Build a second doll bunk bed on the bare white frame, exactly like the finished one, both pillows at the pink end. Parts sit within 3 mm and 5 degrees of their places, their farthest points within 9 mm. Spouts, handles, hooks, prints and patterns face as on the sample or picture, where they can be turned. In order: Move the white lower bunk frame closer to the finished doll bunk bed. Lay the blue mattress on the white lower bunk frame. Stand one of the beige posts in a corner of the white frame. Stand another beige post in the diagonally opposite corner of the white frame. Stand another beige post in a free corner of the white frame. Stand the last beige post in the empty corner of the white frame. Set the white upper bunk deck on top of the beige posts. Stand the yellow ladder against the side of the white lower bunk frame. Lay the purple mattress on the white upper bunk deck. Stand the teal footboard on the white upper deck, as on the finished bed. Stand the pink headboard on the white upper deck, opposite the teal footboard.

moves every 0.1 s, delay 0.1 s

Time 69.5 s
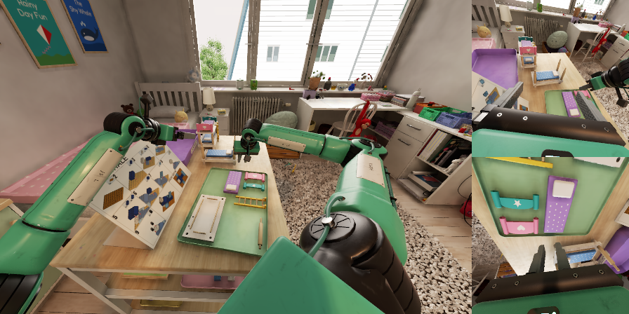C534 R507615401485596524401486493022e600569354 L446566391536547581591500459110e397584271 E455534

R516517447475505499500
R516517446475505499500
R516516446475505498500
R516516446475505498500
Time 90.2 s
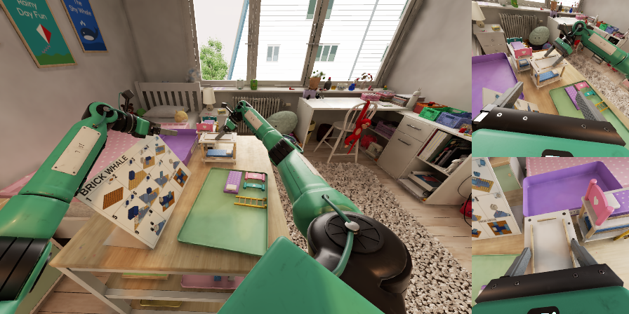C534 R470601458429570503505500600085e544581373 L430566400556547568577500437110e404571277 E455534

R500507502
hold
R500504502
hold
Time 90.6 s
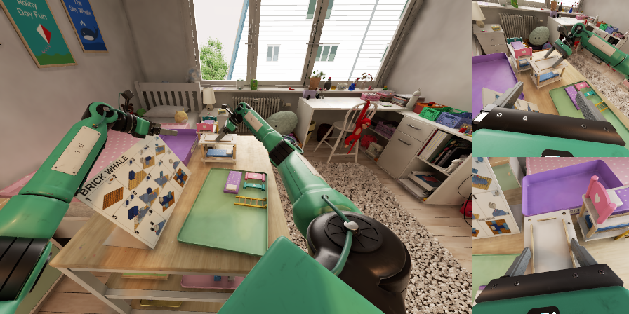C534 R470602458429570503505500600085e545581373 L430566400556547568577500437110e404571277 E455534

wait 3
R500502502499500500500
R500504502
R500505502498500501500
R500507502
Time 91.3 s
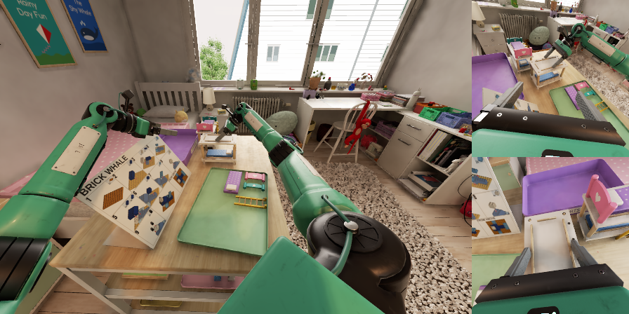C534 R470603458429570503505501600085e544581373 L430566400556547568577500437110e404571277 E455534

R500510502
R500512502
R500513502501501499500
R500515503
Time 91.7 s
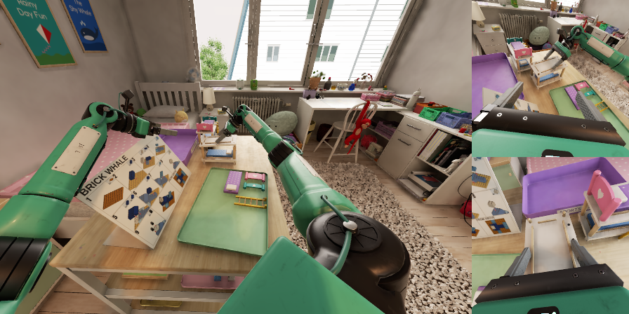C534 R470605458428569503505500600085e545583373 L430566400556547568577500437110e404571277 E455534

R500518503
R500518504
R500517503
hold
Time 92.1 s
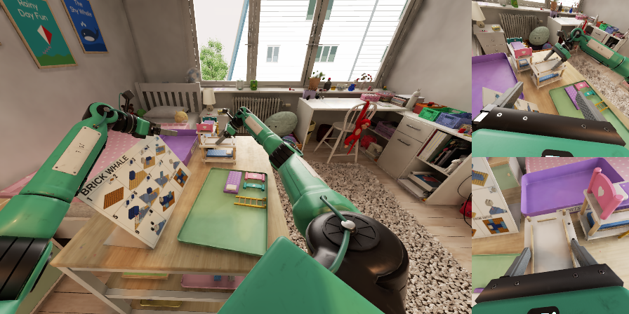C534 R470607458428569504505500600085e545584373 L430566401556547568577500437110e404571278 E455534

hold
R499516503
R499519503
R500523503500499497500
R500527504
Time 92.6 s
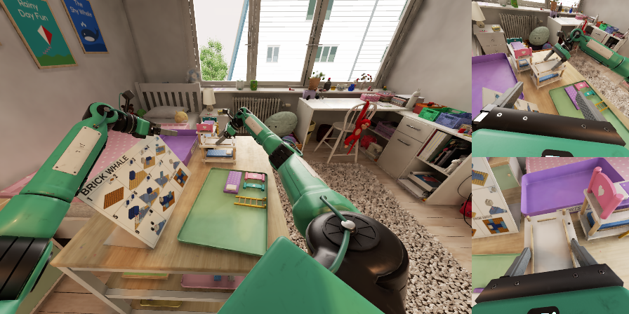C534 R470607459427568503505500600085e544584374 L430566401556547568577500437110e404571278 E455534

R500530505
R501531505500499496500
R501532506
hold
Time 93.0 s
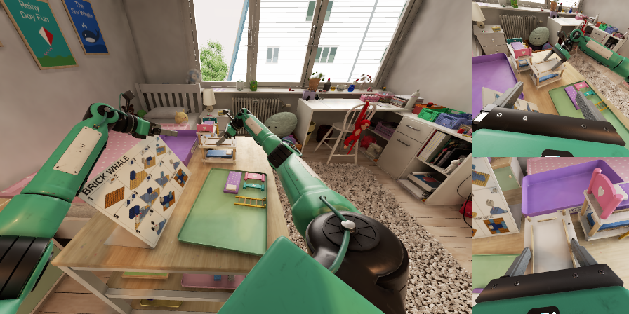C533 R470607460426567503504500600085e543584375 L430566401556547568577500437110e404571279 E455534

hold
R501518504
R500506504
R500504503
